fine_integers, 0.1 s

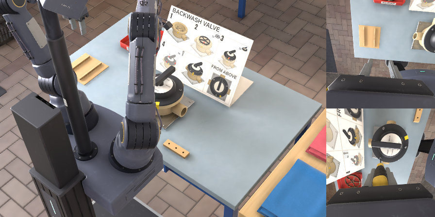R 457 98 259, 0 0 -100, -98 -18 0, 29. L 326 377 307, 0 0 -100, 0 -100 0, 46. Base. Camera -645 -980 1540, 50 47 -73, 65 -76 -5
45714,9776,25897,24157,-20042,-31,2890,32570,37698,30665,-31408,-3,-44,4586,0,0,0

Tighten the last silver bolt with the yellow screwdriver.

45554,9800,26097,28197,-13720,-5,0,32537,37664,30679,-31396,2,-49,4586,-4,11,6
